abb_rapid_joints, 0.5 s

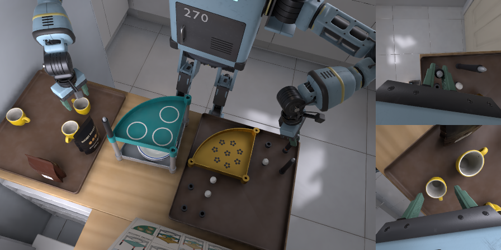R joints 110 52 -123 90 99 -67 -41, 477 -365 971, -1 0 -100, 96 -27 -1, 76. L joints 105 76 -118 128 61 -91 135, 323 438 976, 7 42 -90, 98 -19 -1, 17. Torso joints 520. Base. Camera 912 201 1931, -46 -13 -88, -37 93 5
T_ROB_R: MoveAbsJ [109.6,52.0,-123.5,89.8,99.0,-67.2,-40.6], vmax, fine, tool0;
T_ROB_R: g_MoveTo 76.3;
T_ROB_L: MoveAbsJ [104.6,75.6,-118.3,128.0,60.6,-90.7,135.3], vmax, fine, tool0;
T_ROB_L: g_MoveTo 16.7;
Set_torso [519.9];
Set_base [0.0,0.0,0.0];

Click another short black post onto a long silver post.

T_ROB_R: MoveAbsJ [109.4,51.9,-123.5,89.7,99.0,-67.1,-40.7], vmax, fine, tool0;
T_ROB_L: MoveAbsJ [110.4,64.6,-113.3,130.7,68.2,-94.9,130.3], vmax, fine, tool0;
T_ROB_L: g_MoveTo 0.0;
Set_base [-0.1,-0.2,0.0];
